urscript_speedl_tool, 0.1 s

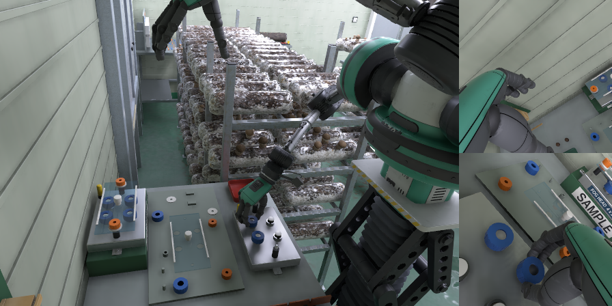R 113 662 761, 1 100 -2, -85 0 -52, 31, tips 13 23 124, 23 69 125, 6 69 125, -10 43 56, -22 42 51. L -59 115 579, 0 100 0, 98 0 22, 96, tips 15 12 123, 21 -106 124, 4 -106 125, -13 -107 122, -28 -104 102. Base. Camera 720, 3 48 87, 100 -6 0

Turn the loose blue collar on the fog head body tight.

speedl(in_tool([-0.011, 0.000, 0.000, -0.05, 0.01, 1.80]), a=5) # right
rq_move(212) # right
set_thumb([0.009, 0.001, 0.003]) # right
set_index([0.000, 0.000, 0.000]) # right
set_middle([0.000, 0.000, 0.000]) # right
set_ring([0.000, 0.000, 0.000]) # right
set_little([0.000, 0.000, 0.000]) # right
speedl(in_tool([0.000, 0.000, 0.000, 0.00, 0.00, 0.00]), a=5) # left
rq_move(0) # left
set_thumb([0.000, 0.000, 0.000]) # left
set_index([0.000, 0.000, 0.000]) # left
set_middle([0.000, 0.000, 0.000]) # left
set_ring([0.000, 0.000, 0.000]) # left
set_little([0.000, 0.000, 0.000]) # left
set_base([0.000, 0.000, 0.00])
